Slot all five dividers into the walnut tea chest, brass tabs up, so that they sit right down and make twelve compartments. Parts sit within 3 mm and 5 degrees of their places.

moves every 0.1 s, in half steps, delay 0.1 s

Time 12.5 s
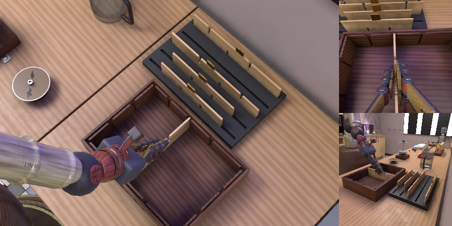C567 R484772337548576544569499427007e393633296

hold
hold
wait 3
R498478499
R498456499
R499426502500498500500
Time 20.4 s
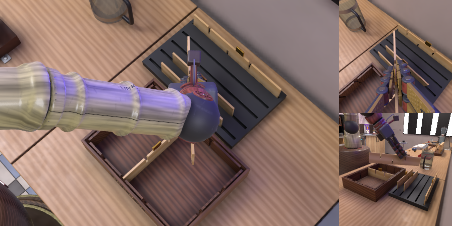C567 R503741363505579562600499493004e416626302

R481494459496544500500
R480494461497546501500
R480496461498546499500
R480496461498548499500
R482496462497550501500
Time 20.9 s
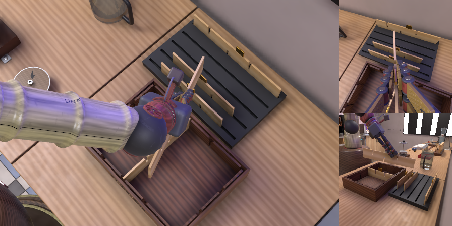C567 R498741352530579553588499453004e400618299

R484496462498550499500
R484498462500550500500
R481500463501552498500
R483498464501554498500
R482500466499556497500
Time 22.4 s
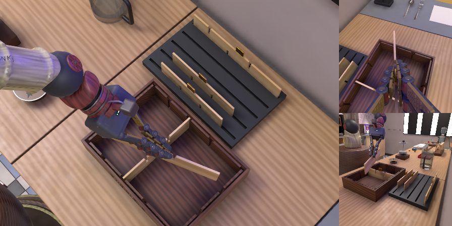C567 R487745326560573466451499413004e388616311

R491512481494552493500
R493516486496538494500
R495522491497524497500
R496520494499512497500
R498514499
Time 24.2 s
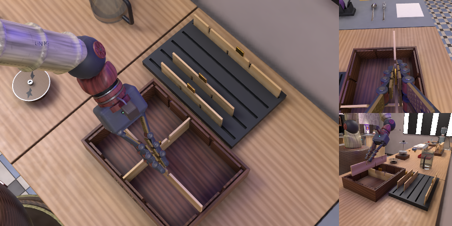C567 R486752323549569446427499432004e399624320

R491526505
R495526502
R496526498
R498526499
R498526499
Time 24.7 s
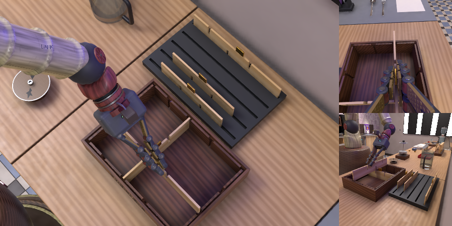C567 R485760324549569447427500432004e402628323

R496530498
R496532498
R498532499
R498530499
R496526498
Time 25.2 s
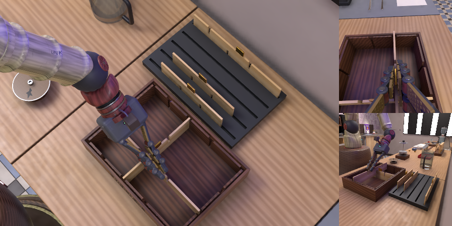C567 R485769323549569447427500432004e406633326

R498518499
R498510499
hold
hold
R496498498500500500510
R496498498500500500507
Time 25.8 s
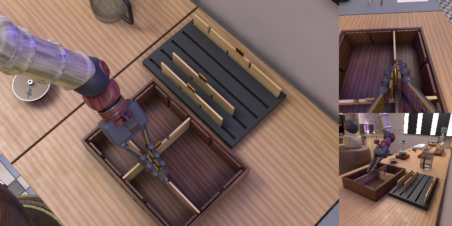C567 R485772323549569447427500432004e407635327

hold
hold
hold
hold
hold
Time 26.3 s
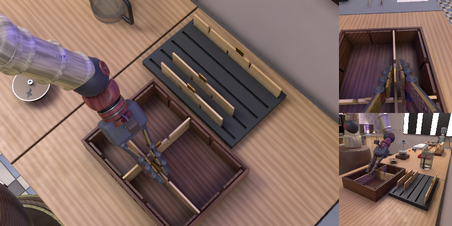C567 R485772323549569447427500432013e407635327

hold
R498478499
R499456502
R501426503
R503412508500500500511
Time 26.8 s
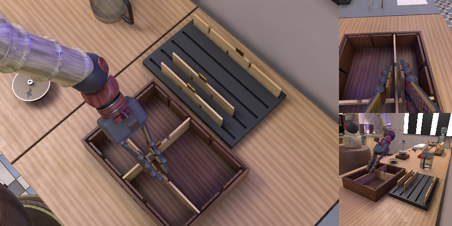C567 R485764324549569447427500432013e404630325

R514428523
R527458544
R543484571498500499500
R555494589497500497500
R560498598
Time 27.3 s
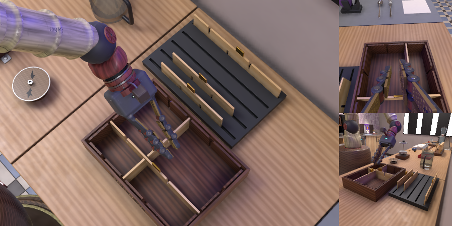C567 R494754338549569447427500432024e405630330

R561498601
R563496601499500497500
R563496601500500496500
R563496601
R563496601
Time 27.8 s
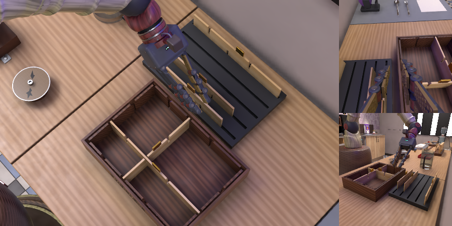C567 R511754365550567445426500433024e416643346

R564498600499498497500
R563498601500498496500
R561502601500498496500
R561504596500498496500
R552510581
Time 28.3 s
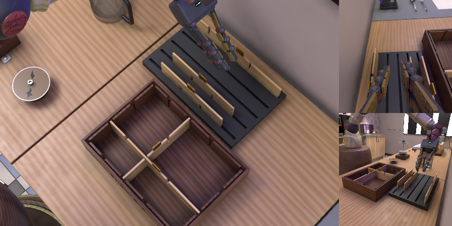C567 R527755392550566444426500433024e426666361

R539512565
R525508539
R512504518
R503498503
R498496499
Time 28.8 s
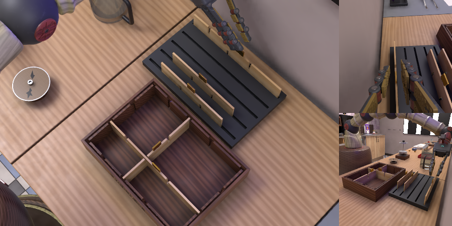C567 R534758402551566445426501432024e430679367

hold
hold
R500506496499500497500
R503516493
R505532489
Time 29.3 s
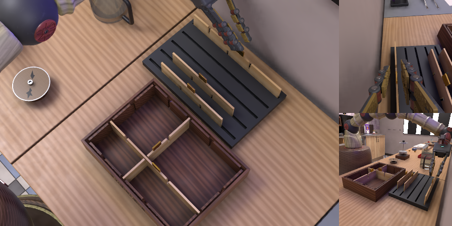C567 R534760401552565445426501432024e430681367

R508540486
R508544486
R507538488500500500476
R502526490
R501512494
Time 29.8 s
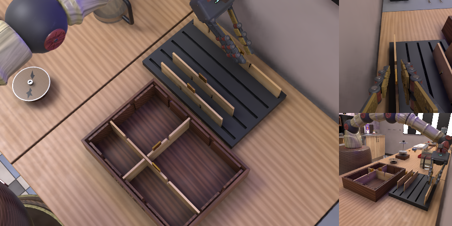C567 R537771399552565444426501433024e432688367

R497502497
hold
hold
hold
hold
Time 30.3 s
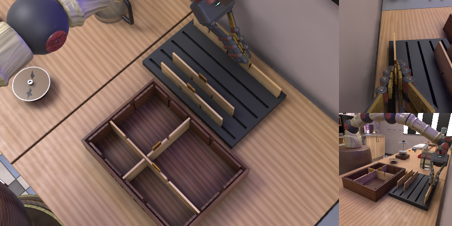C567 R537772399552565444426501432005e432688367

hold
hold
hold
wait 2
R497476497
R497452497
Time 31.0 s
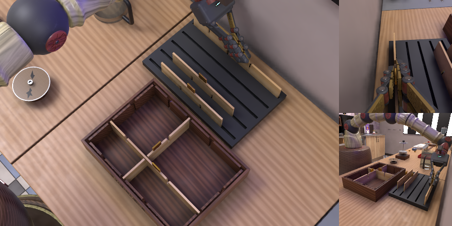C567 R537772398552565444426501432004e432687366

R494416498
R492396494
R485396480
R474416460
R459448434
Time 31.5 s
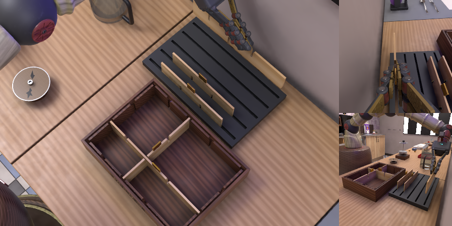C567 R535751396552565445427502432004e428668362

R444474413
R432492394
R427494388
R426496385
R426496385
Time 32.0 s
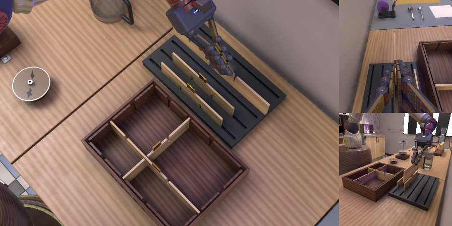C567 R520746371553565445427502432004e417643346

R427496386
R428496390
R433498397
R442502412
R460510437
